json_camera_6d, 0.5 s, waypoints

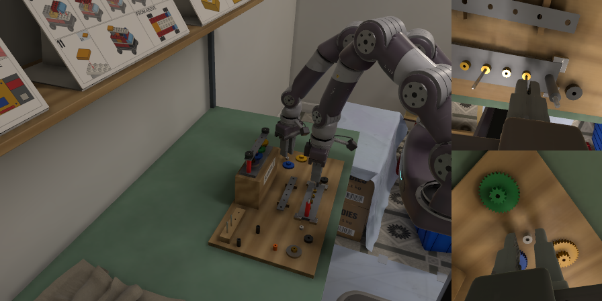R 228 4 1367, 1 84 54, 80 -33 50, 21. L 288 84 1168, 0 84 54, 39 -50 77, 2. Base. Camera 789, -1 -84 -54
{"right": {"position": [0.228, 0.004, 1.367], "rotation": [-0.603, -0.425, 0.675, 0.798, -0.330, 0.505], "gripper": 0.021}, "left": {"position": [0.288, 0.084, 1.168], "rotation": [-0.921, -0.209, 0.329, 0.390, -0.501, 0.773], "gripper": 0.002}, "base": [0.000, 0.000, 0.000]}

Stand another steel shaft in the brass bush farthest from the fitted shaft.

{"right": {"position": [0.228, 0.016, 1.375], "rotation": [-0.603, -0.430, 0.672, 0.798, -0.329, 0.505], "gripper": 0.021}, "left": {"position": [0.288, 0.090, 1.174], "rotation": [-0.921, -0.209, 0.329, 0.390, -0.501, 0.773], "gripper": 0.000}, "base": [0.000, 0.000, 0.000]}
